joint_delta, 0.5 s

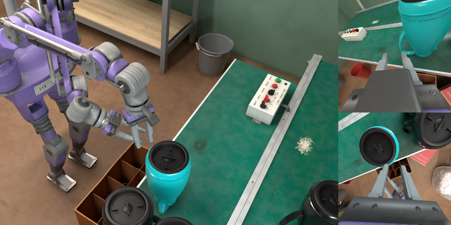R joints 3 47 81 1 78 -155, 696 -216 345, 14 0 -99, -47 -88 -7, 32. L joints -40 49 133 -62 70 65, 611 -113 198, 77 40 -50, 32 -92 -25, 35. Torso joints 330. Camera 1052 -738 1175, -31 59 -74, 86 52 5

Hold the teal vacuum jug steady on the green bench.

R490540481496492389500 L512547516491491513500
